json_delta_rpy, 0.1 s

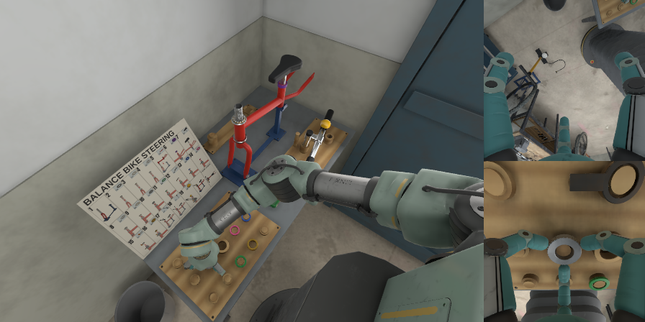R 469 -32 24, 0 0 -100, -57 -82 0, 48, tips 0 -32 133, 28 16 133, -28 16 133. L 408 351 593, 0 0 -100, 0 -100 0, 142, tips 0 82 147, 71 -41 147, -71 -41 147. Base. Camera 246 47 897, 34 -45 -82, -82 -57 -3

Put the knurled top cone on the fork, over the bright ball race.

{"right": {"position": {"x": 0.0, "y": -0.1, "z": -0.4}, "rotation": {"roll": 0.2, "pitch": 0.2, "yaw": 0.0}}}
